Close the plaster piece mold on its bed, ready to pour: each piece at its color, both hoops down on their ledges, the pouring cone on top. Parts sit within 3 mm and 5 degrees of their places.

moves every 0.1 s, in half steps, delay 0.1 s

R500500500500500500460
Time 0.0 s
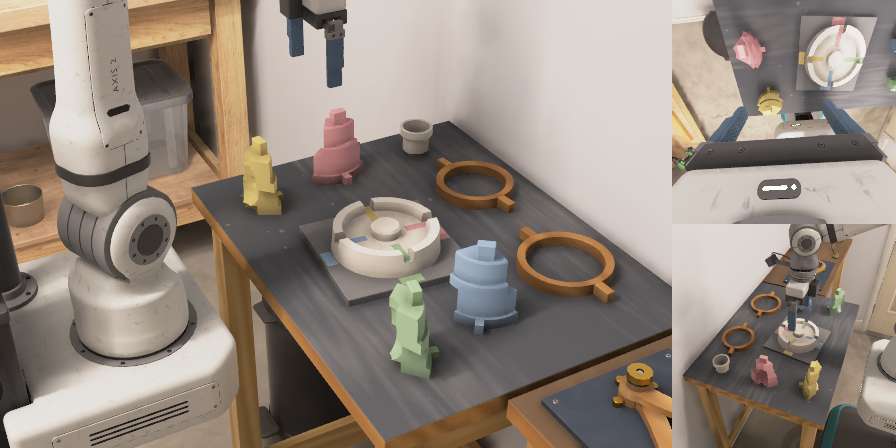C534 R487651572499600499548500412110e432567502

R504514516500500500460
R513536543500498500460
R521556569500496500460
R524564580500496500460
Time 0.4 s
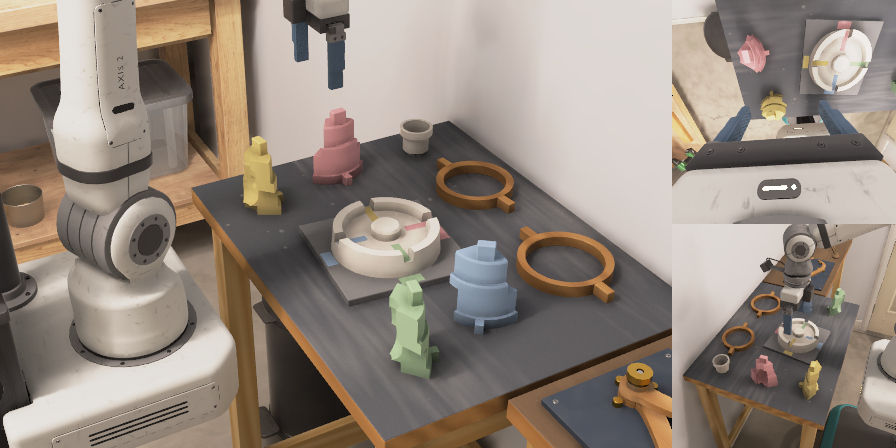C534 R489656578499600499548500412094e434568506

R523568582500496500460
R521570581500496500460
R520568571503496499463
R514558553503496499500
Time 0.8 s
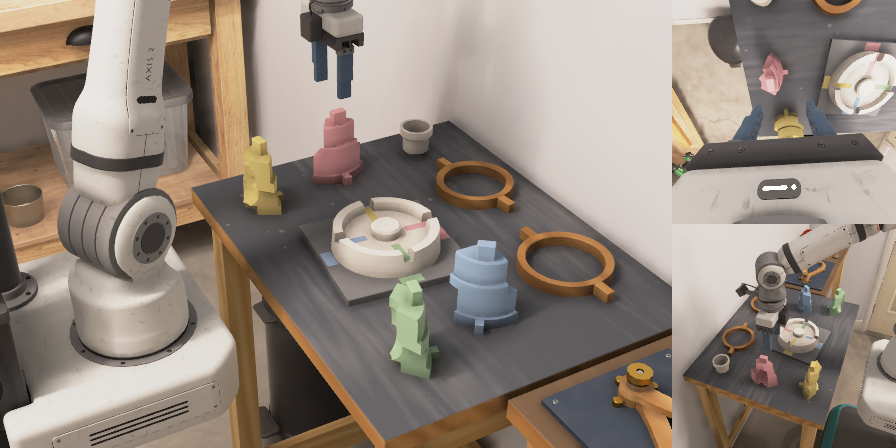C534 R493670594499600498551499414058e445571522

R509540531
R503522514
R501508503
hold
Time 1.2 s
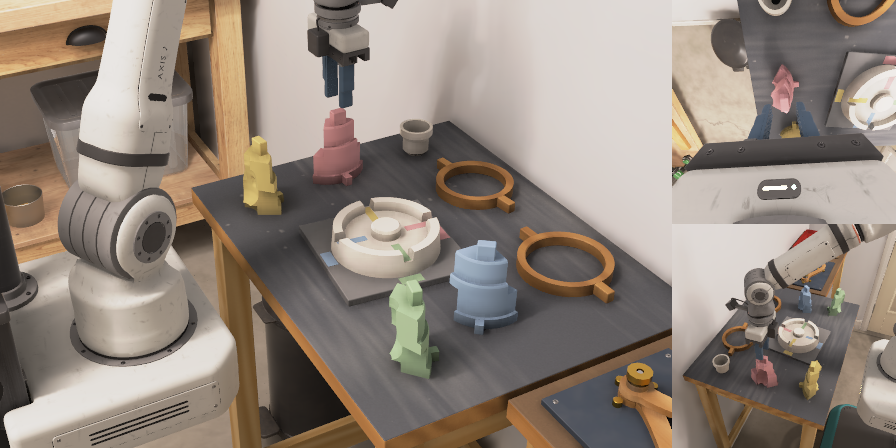C534 R495677600499600499552500415034e450575531

hold
R500502500
R499516497
R499532497
R498540499
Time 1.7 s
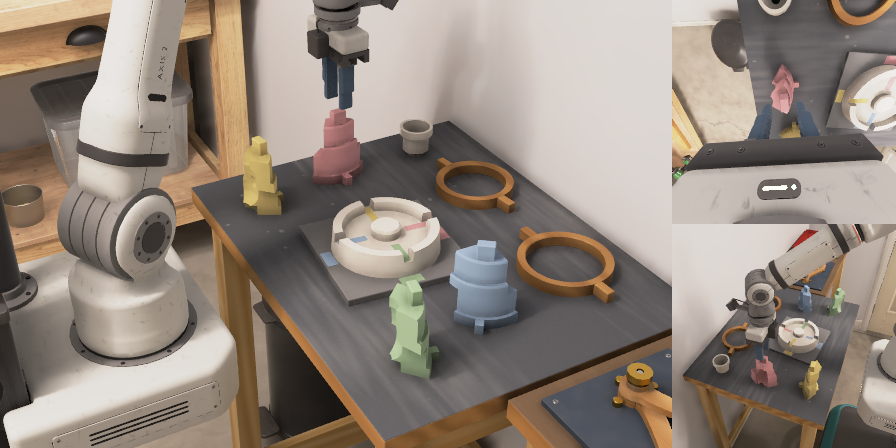C534 R495679600499600500552500415034e450575531

R500534500500500500466
R500522500
R500512500
R500506500
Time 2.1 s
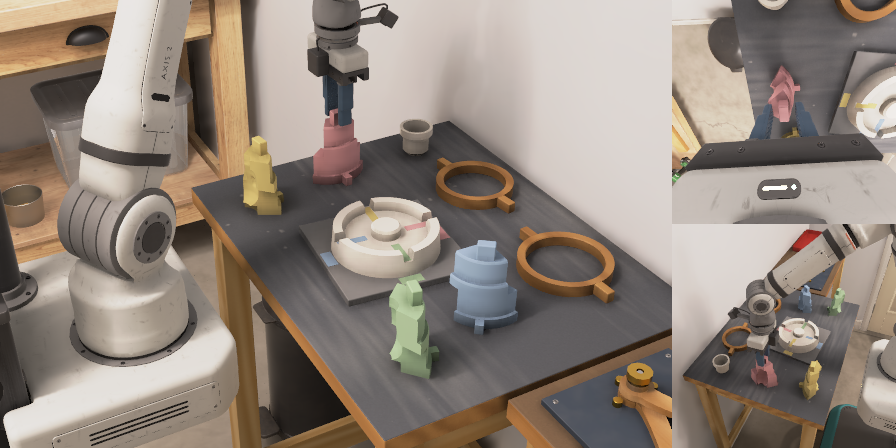C534 R495686600499600499552500415027e452576534

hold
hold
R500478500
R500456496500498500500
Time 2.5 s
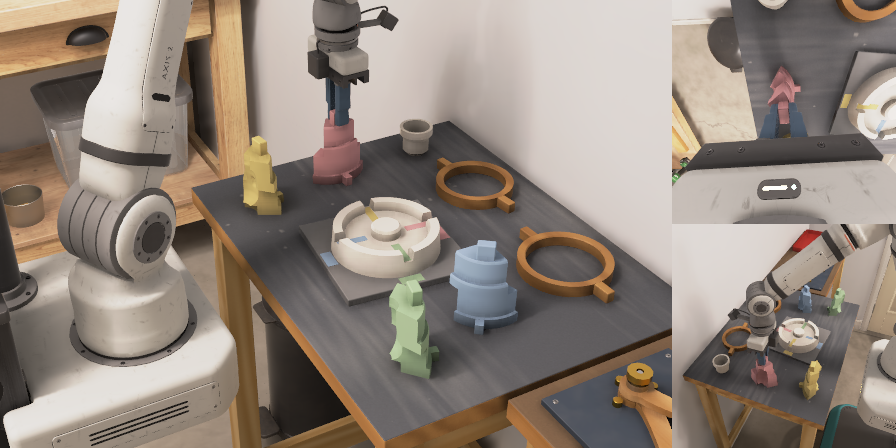C534 R495686600499600499552500415013e452577534

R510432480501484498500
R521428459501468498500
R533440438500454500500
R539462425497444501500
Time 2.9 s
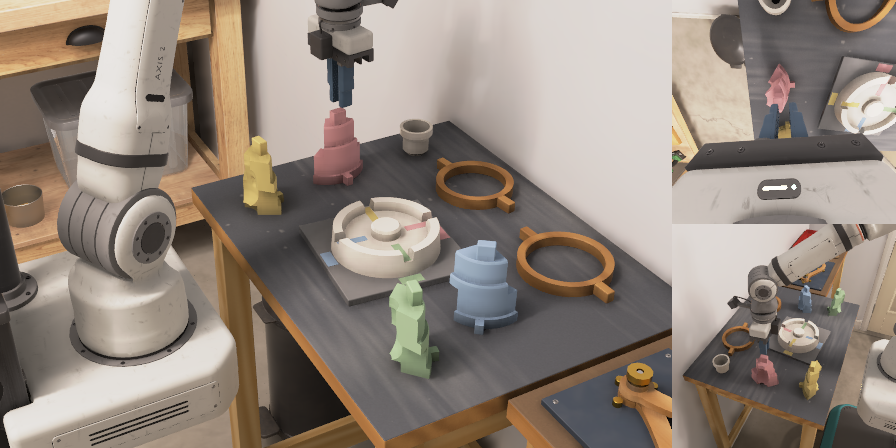C534 R497675596500600500561500421012e449573528

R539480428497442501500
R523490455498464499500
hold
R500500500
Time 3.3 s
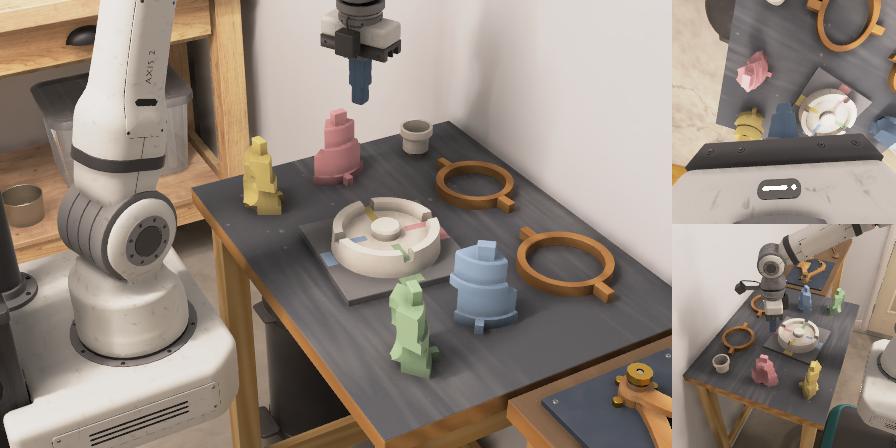C534 R504669583499600500584500446000e448571520

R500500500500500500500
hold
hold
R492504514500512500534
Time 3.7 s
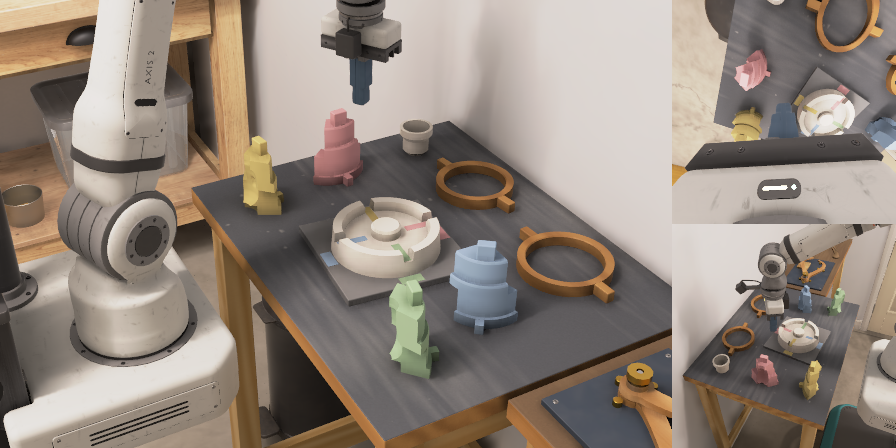C534 R504669583500600500585500447000e447571520

R484508530500522500500
R477512545500532500500
R475514548500536500500
R475516548502538501500
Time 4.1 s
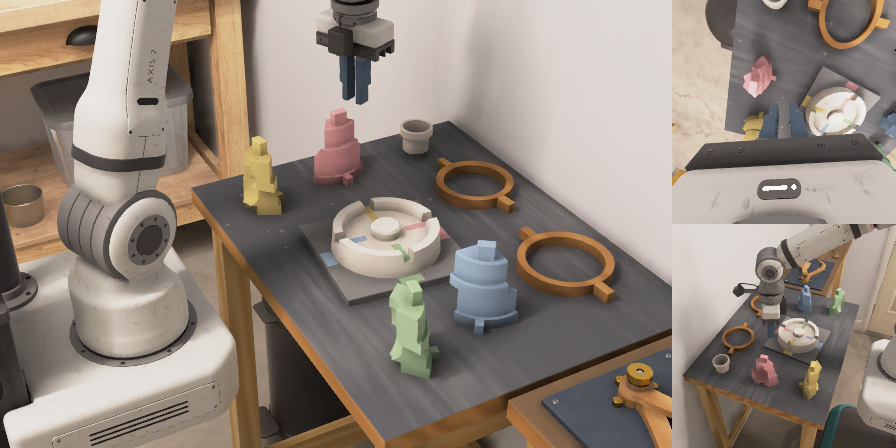C534 R501671588500600499577500436019e448572522

R476518544502536501500
R479524539500530500500
R484526530500522500500
R491520518500512500500
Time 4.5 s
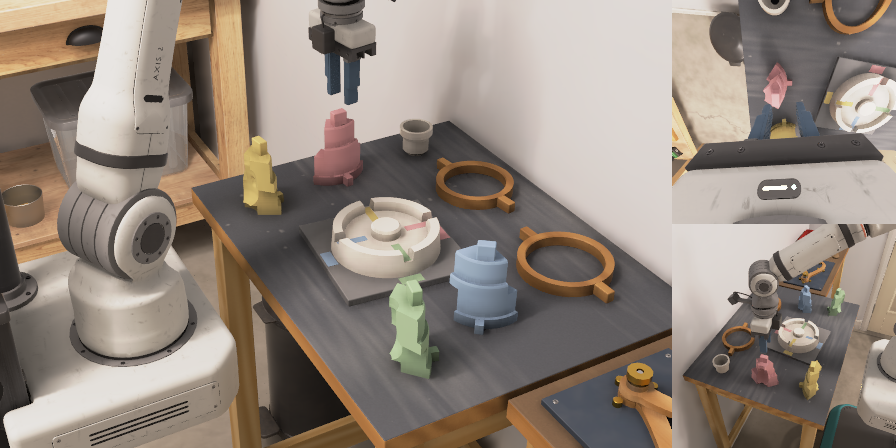C534 R496675597500600499559500419034e449574528

R497512505
hold
hold
hold
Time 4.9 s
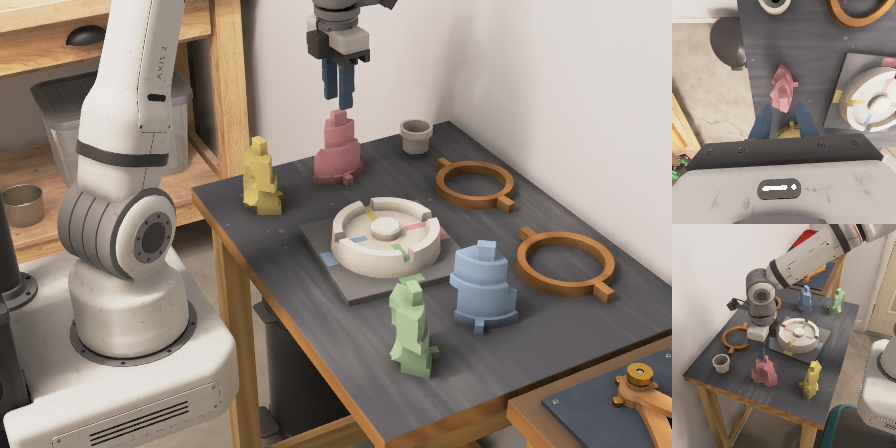C534 R495678599500600499554499416034e450575531

R500516500
R500534500
R500542500
R500534500500500500466
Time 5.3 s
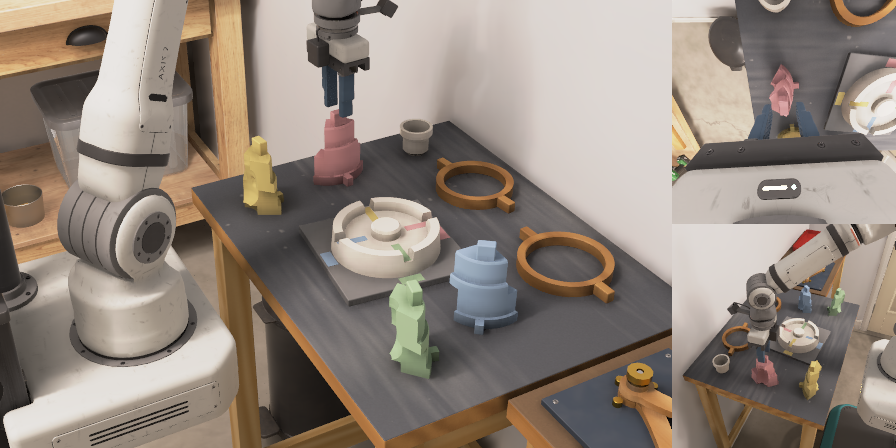C534 R495682599500600499554500416034e451575532

R500522500
R500514500
hold
hold
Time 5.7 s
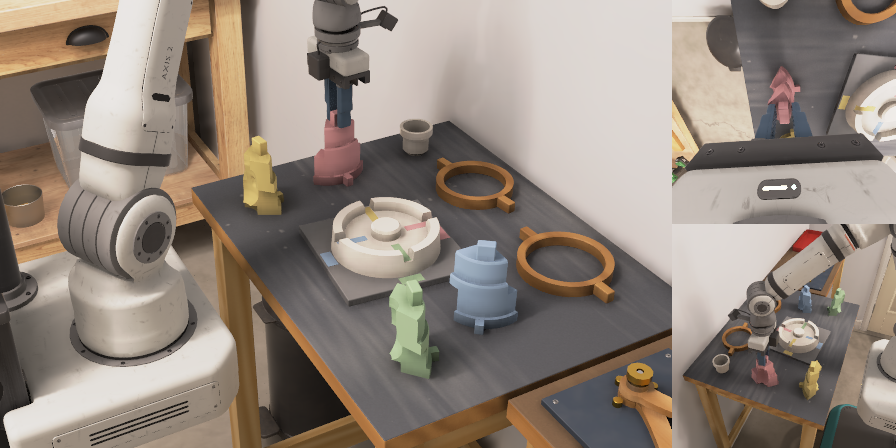C534 R495687599500600499554499416017e452576534

hold
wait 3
R500496500
hold
hold
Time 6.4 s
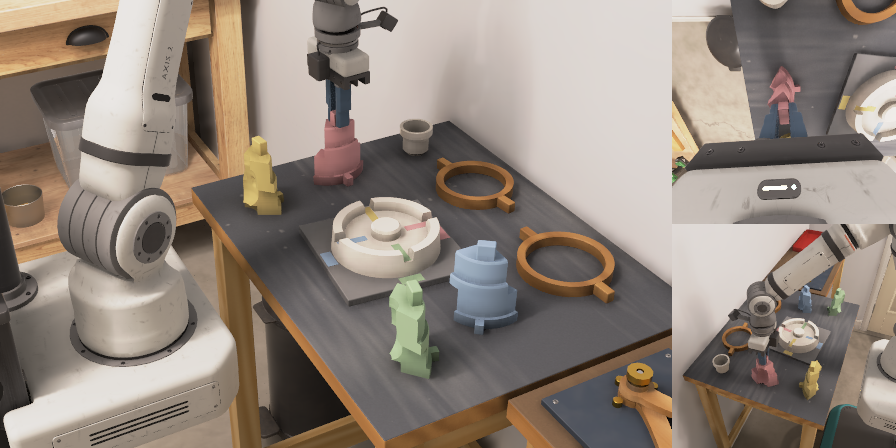C534 R495686599500600499554499416013e452576534

hold
R500478500
R499454497500498500500
R508432479500486500500
R520426460500470500500
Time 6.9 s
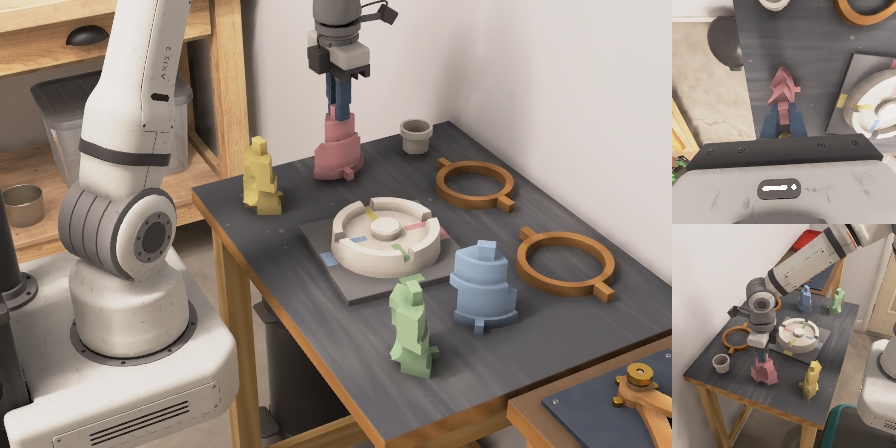C534 R495682599500600499554499416013e451575532

R532440440500454500500
R539458428500444500500
R542476420500438500500
R543484418500436500500
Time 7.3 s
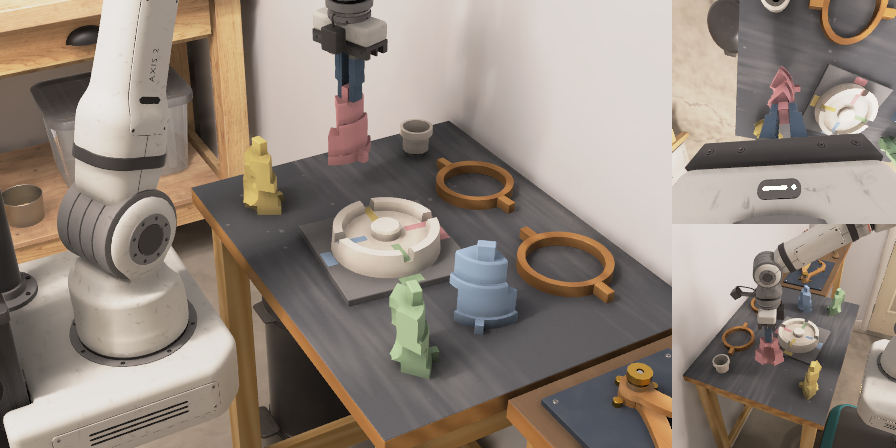C534 R501670588500600500576500435013e448572522

R543490418499436497500
R545494419499436497500
R545496419498436499500
R543498418498436499500
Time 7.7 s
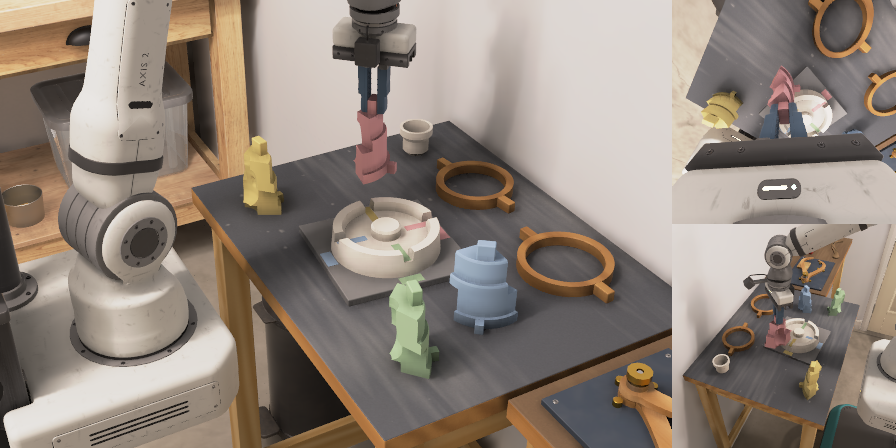C534 R510668572500600500597500475013e447570515

R542500420498436499500
R541502422498438499500
R536508433498446499500
R528512447500458500500
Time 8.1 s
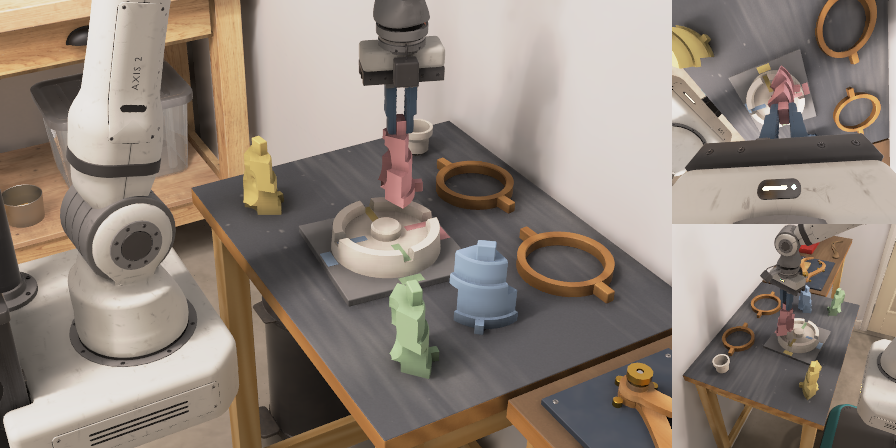C534 R518668556500600500598500519013e447570510

R516512470500476500500
R507508488498490499500
hold
hold
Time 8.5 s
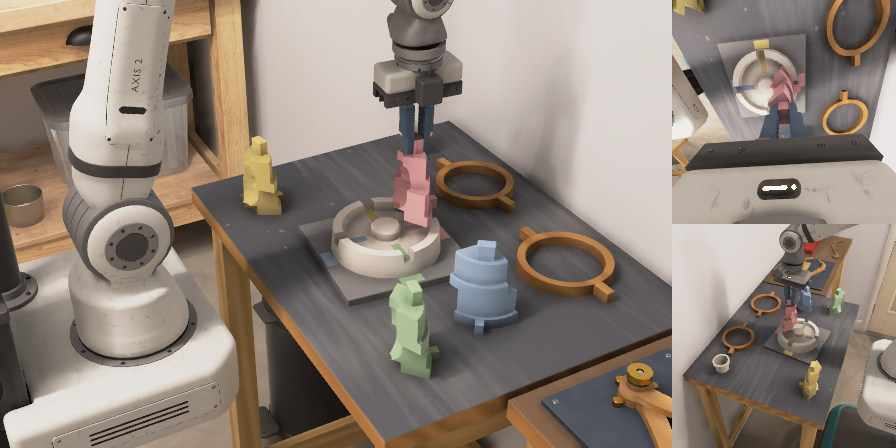C534 R523671548500600500592500538013e449570509

hold
hold
R497502501
R496508500
R496510500
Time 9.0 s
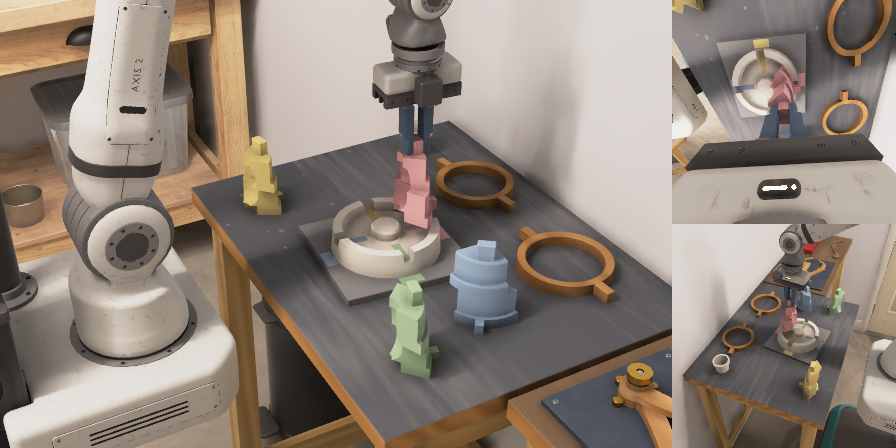C534 R522671548500600500592500538013e449570509

R497510501
R497510501
R496510500
R496510500
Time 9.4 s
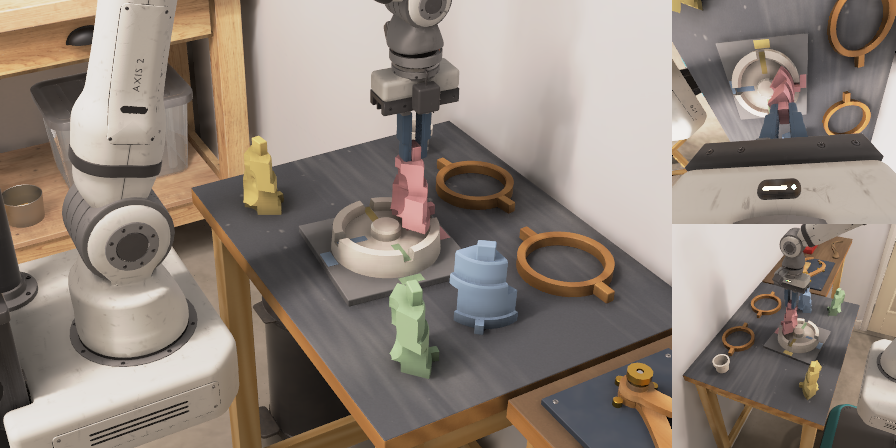C534 R522674548500600500592500538013e449570510

R497510501
R500510500
R500512500
R498512499
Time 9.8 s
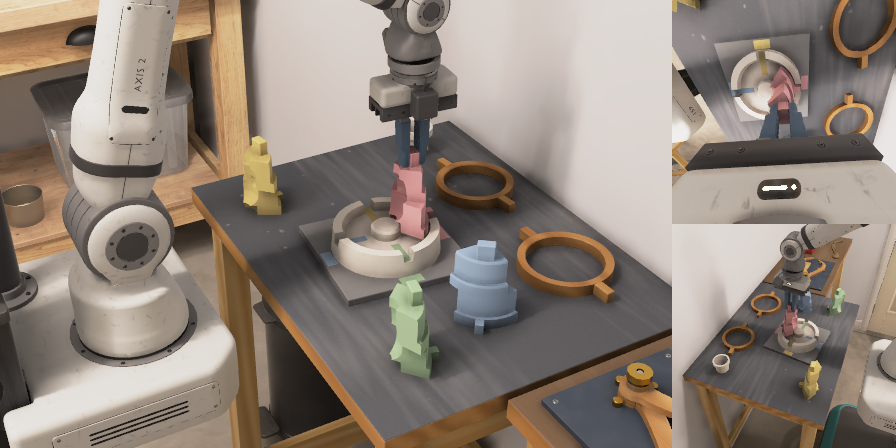C534 R521676548500600500592500538013e450570510

R498510499
hold
hold
R500500500499500502514
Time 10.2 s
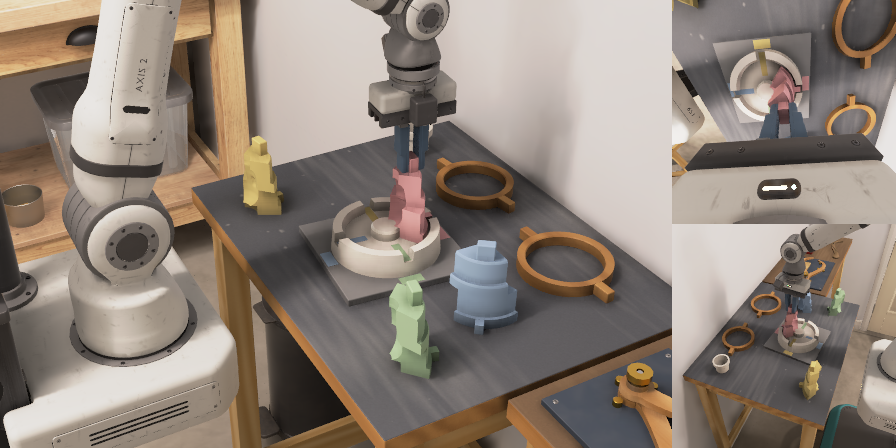C534 R521678548500600500592500538013e451570511

hold
hold
hold
hold
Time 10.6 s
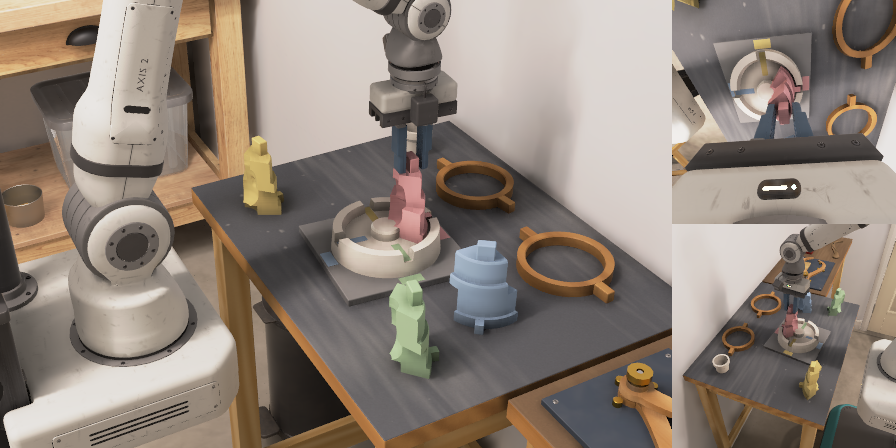C534 R521678548499600499592501538027e451570511

hold
R500500500
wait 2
R500478500
R496454502501502498500
R477438511501514498500
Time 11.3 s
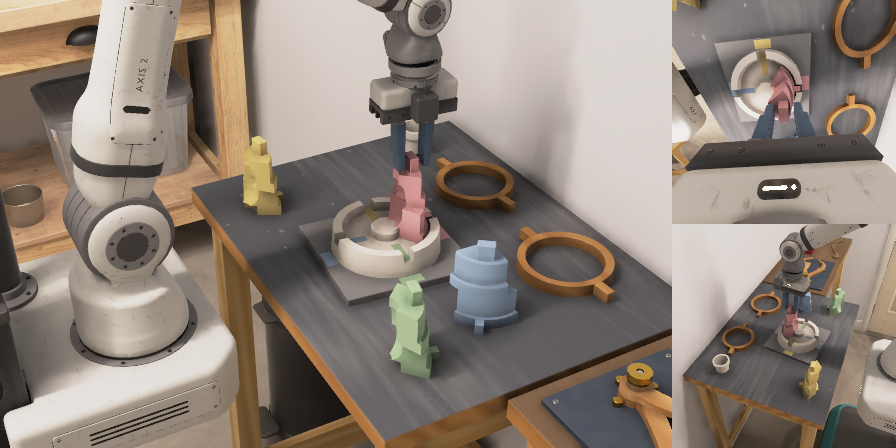C534 R521675548499600499592501538027e451570511

R451440522500530500517
R432460534500546500500
R419484540502556501500
R413502543502562501500
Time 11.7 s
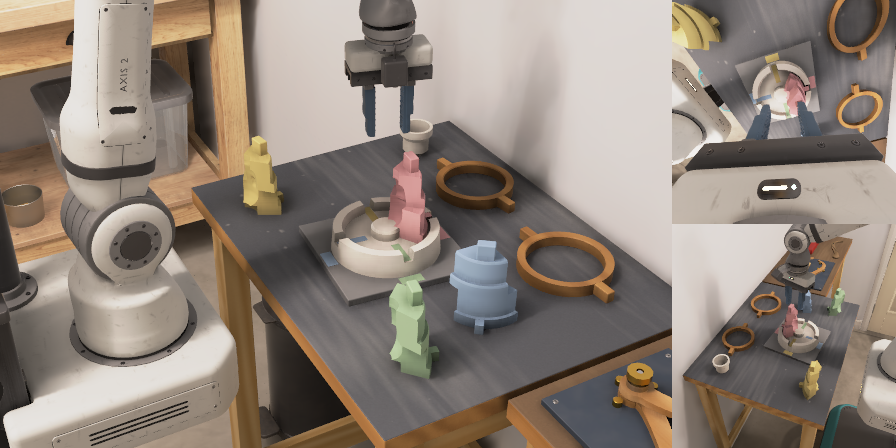C534 R511666553500600500599500515042e441568507

R412510545502562501500
R412514545502560501500
R413518543501560503500
R413522543501562503500
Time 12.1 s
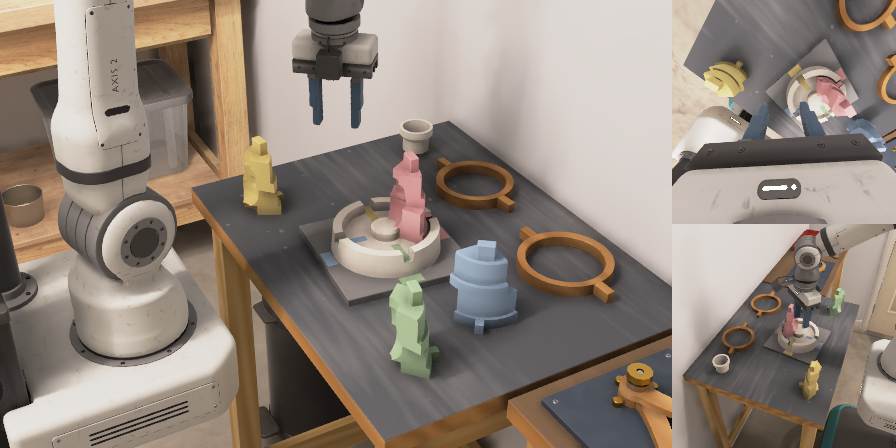C534 R493667562500600500596500473044e434567503

R412524545502562501500
R412526545502560501500
R416528542501558503500
R429530536501550503500
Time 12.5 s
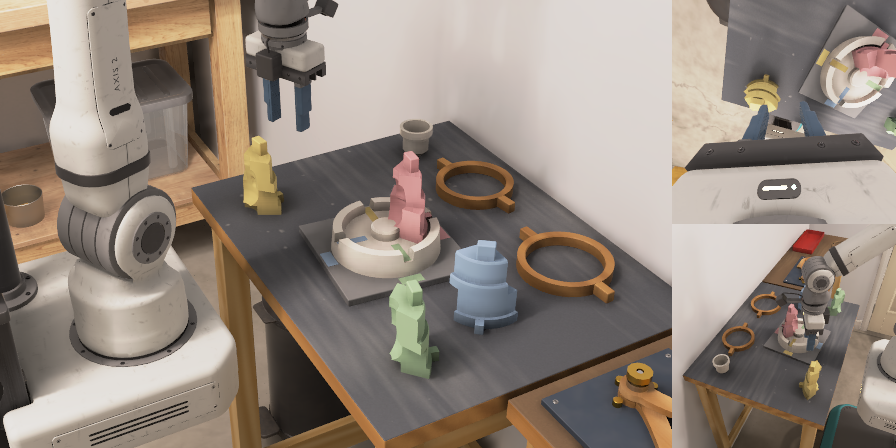C534 R475672571500600500576499435044e431567502

R445530529502538501500
R466522517502522501500
R487512506
hold
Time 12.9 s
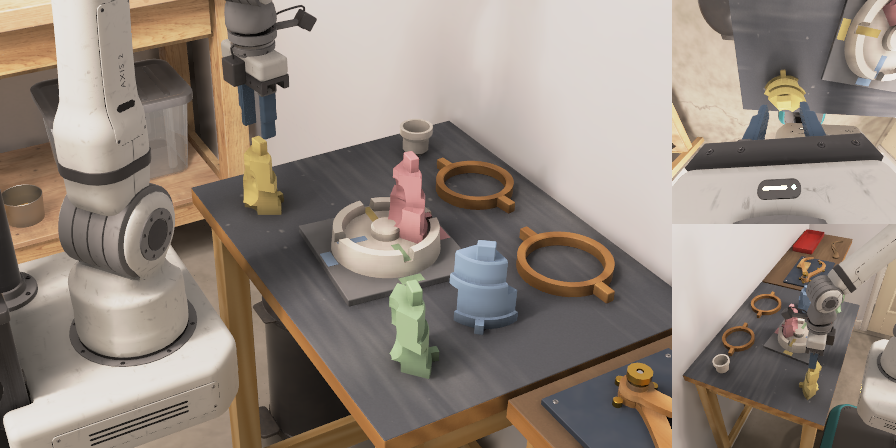C534 R465677576500600500559500419044e432567505

R502500501500502500500
R500500500
hold
hold
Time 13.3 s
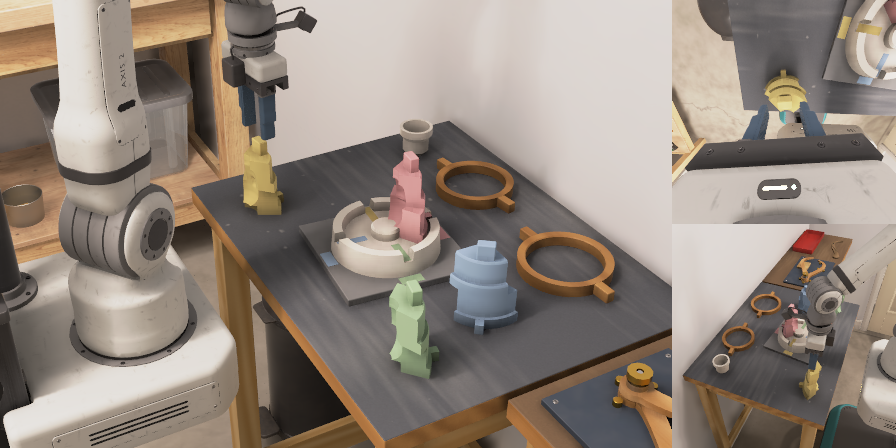C534 R465678576500600500558500419044e432567505

hold
R500514500
R501530498
R501538498
R500532500500500500460
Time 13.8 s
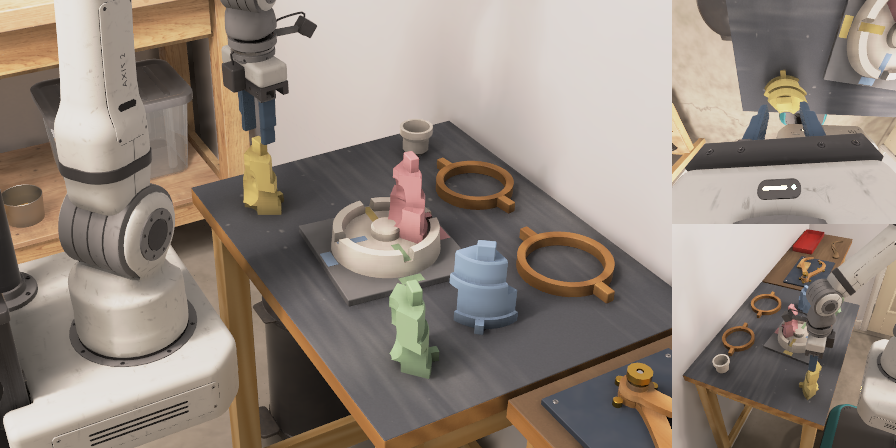C534 R465680575500600500558500419044e433568507

R500522500500500500460
R500514500500500500460
R500506500500500500460
R500502500
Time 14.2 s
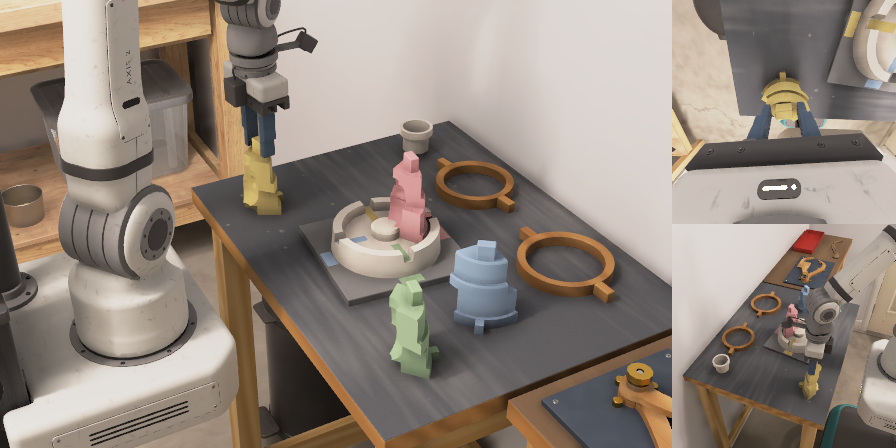C534 R465686575500600499558500419032e434568510

hold
hold
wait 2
R500478500
R503454499500498500500
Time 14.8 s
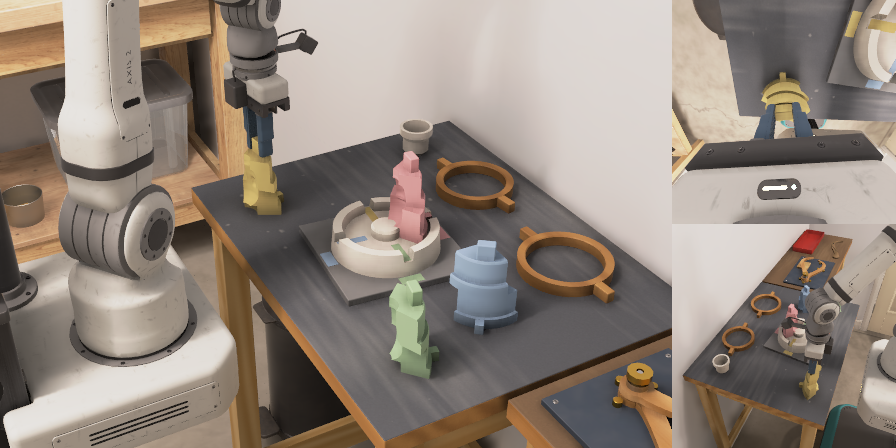C534 R465686575500600499558500419023e434568510

R516434493500486500500
R531428484500472500500
R549440478500456500500
R560458471501446498500
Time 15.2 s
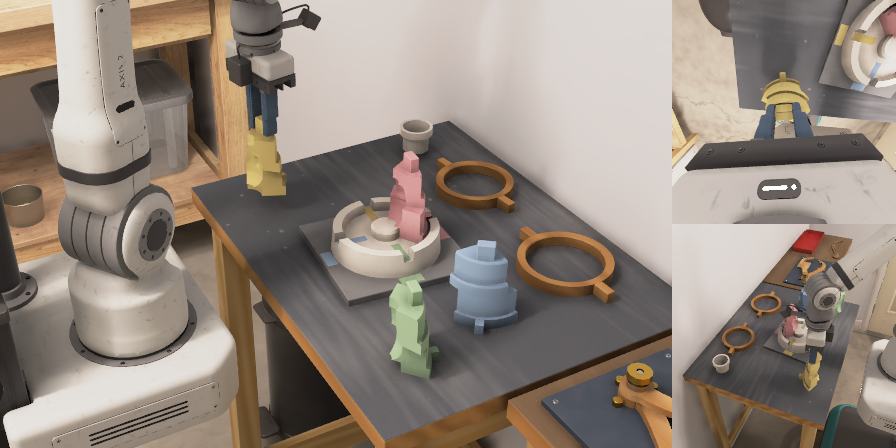C534 R469675574500600499566500425023e432567504

R567476471501440498500
R568484469498438499500
R568490469498438499500
R568496469498438499500
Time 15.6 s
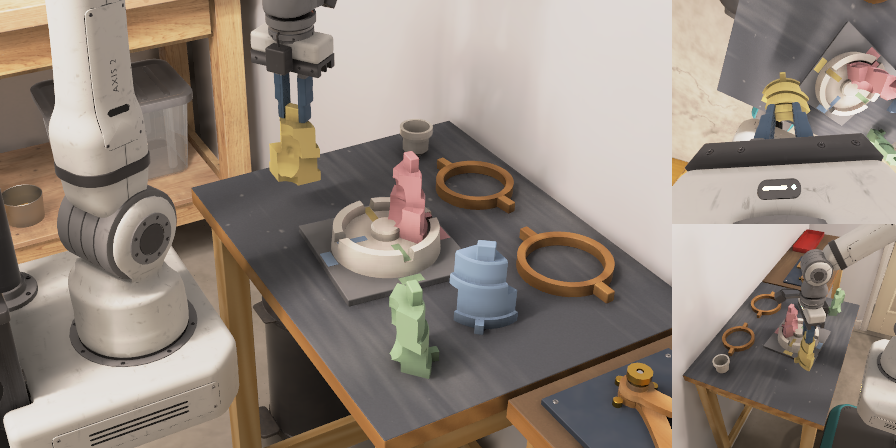C534 R481668568500600500590501457023e431567502

R569498467500438500500
R569500467500436500500
R568500469498438499500
R564504471498440499500
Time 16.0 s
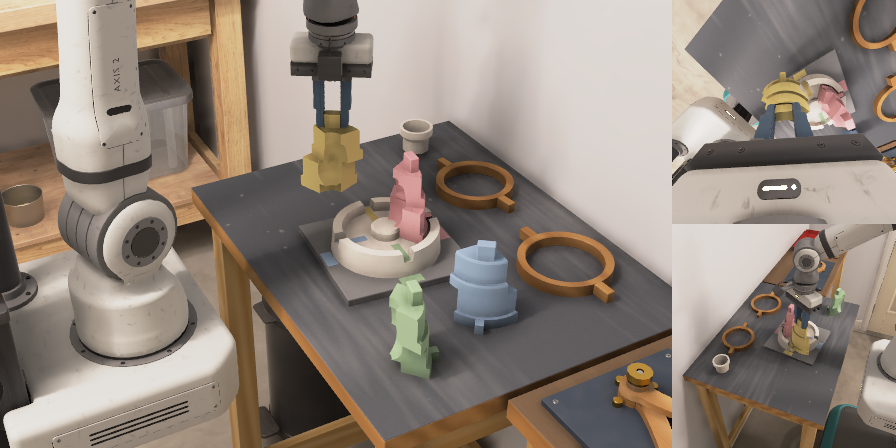C534 R495668562499600500600501499023e435568504

R555508475498450499500
R542512481500460500500
R523510489501476498500
R509508496
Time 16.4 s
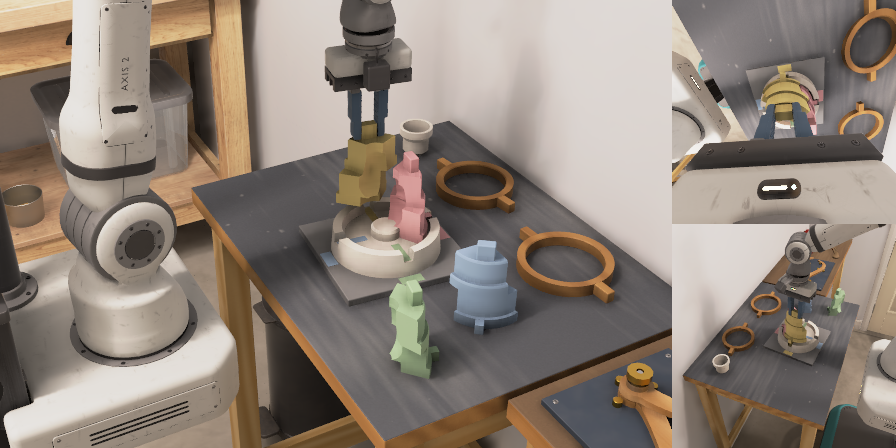C534 R507670557499600499594501535023e441568508

hold
hold
hold
hold
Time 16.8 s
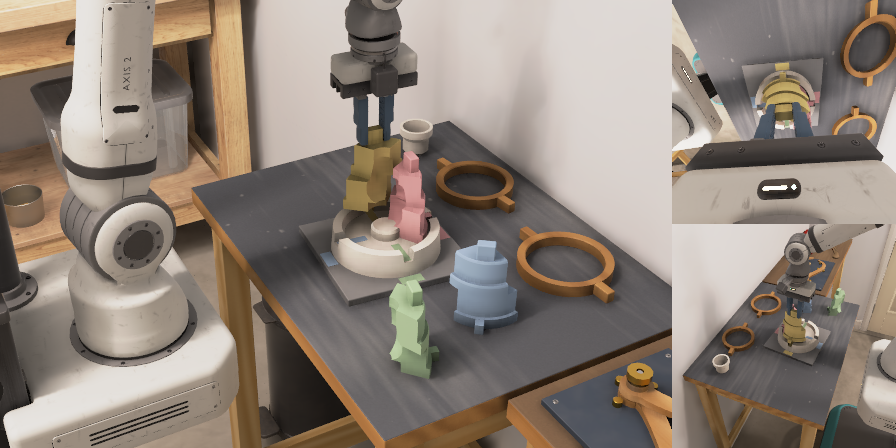C534 R508671556499600500592501538023e441568508

R501500498
R501502494
R502506492
R502506492
R502506492
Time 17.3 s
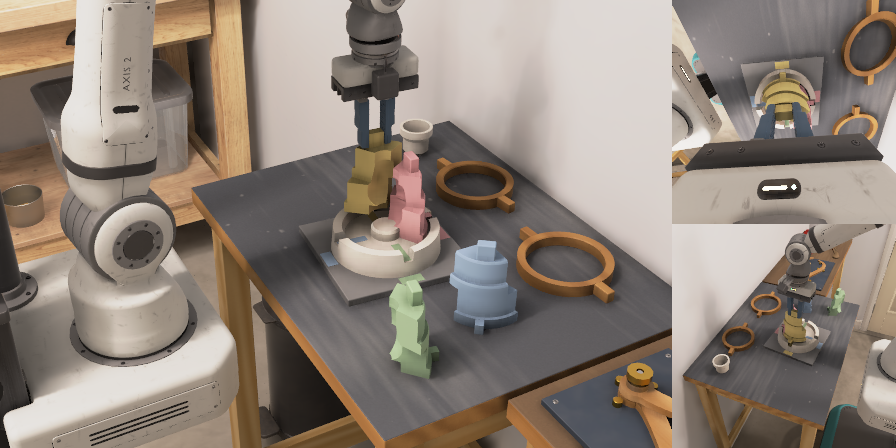C534 R508672555499600500592500538023e442568508

R504506490502502501500
R502508492
R501510494
R500510496
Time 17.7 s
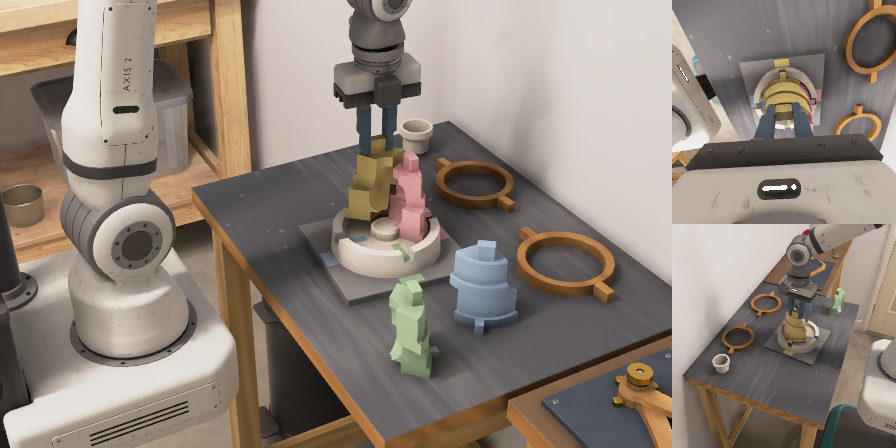C534 R509674554499600501593501537023e442568508

R501510498
R501510498
R500510500
R500510500
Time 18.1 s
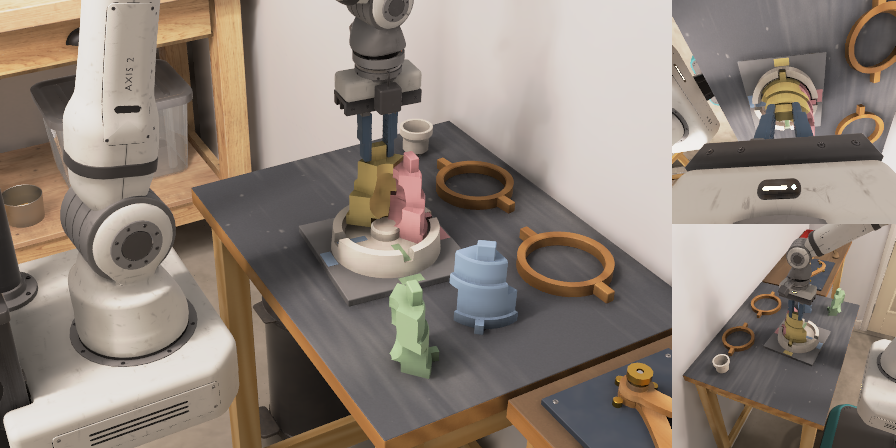C534 R509676553499600501593501538023e443569508

R500508500
hold
hold
R498502499500500500514
hold
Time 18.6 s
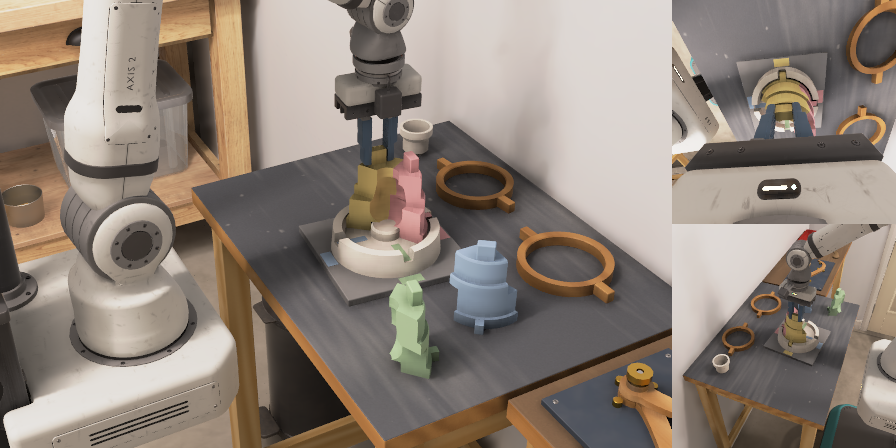C534 R509678553499600501593501538023e444569509

hold
R500500500
hold
hold
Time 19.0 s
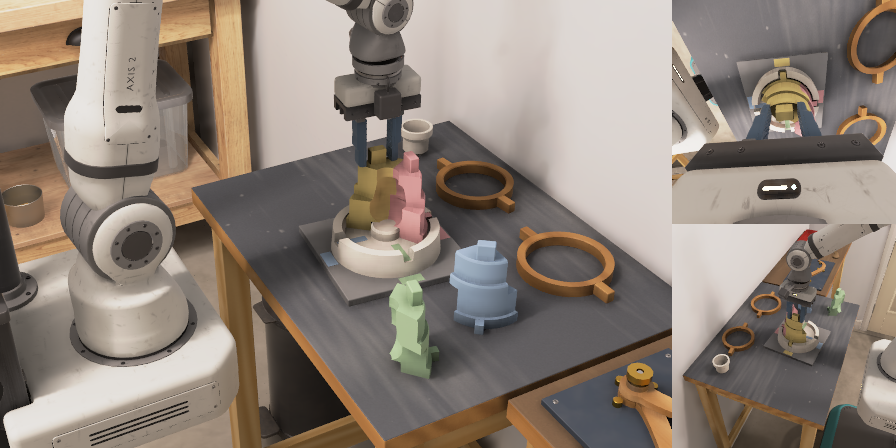C534 R509678553499600500593501538037e444569509

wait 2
R500478500
R503456495
R518446474500508500500
R537454447500518500507
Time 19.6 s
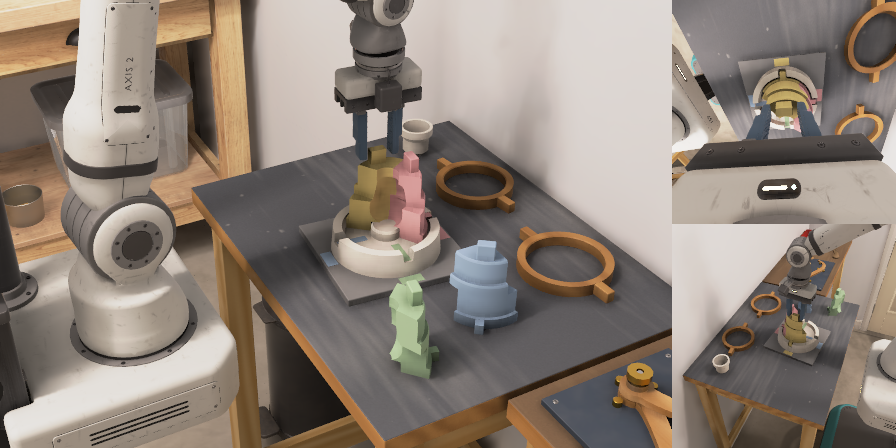C534 R509674553499600500593501538037e442568508

R554476427500526500500
R560494417498528499500
R563508412498530499500
R564512410498530499500
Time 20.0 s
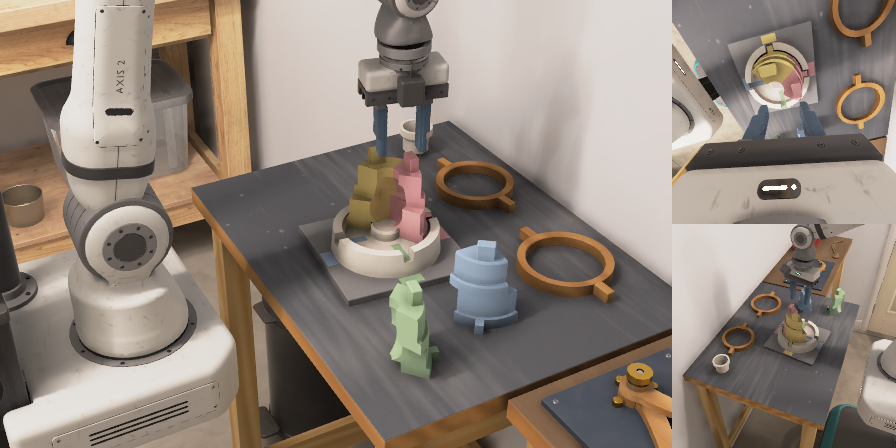C534 R519668540499600501597501523044e443568505

R563516412498530499500
R562518414498530499500
R564522415498530499500
R561524415498528499500
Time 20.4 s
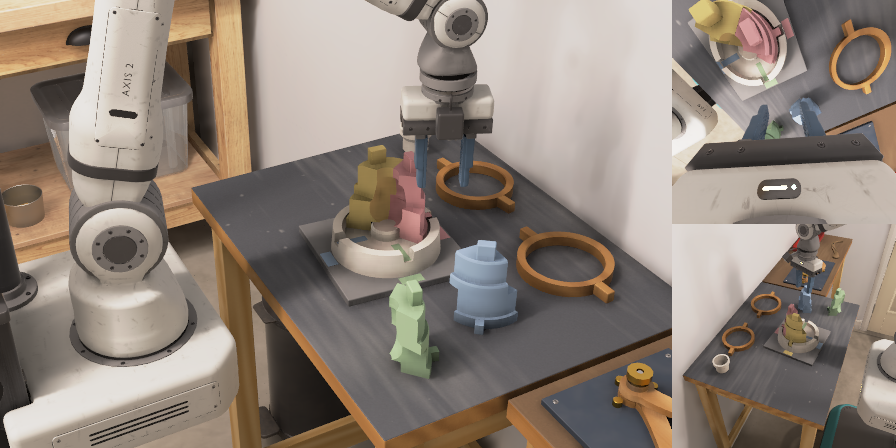C534 R532671522499600501600501502044e451570504

R551528428498524499500
R538528446498518499500
R522520469498510499500
R510510487
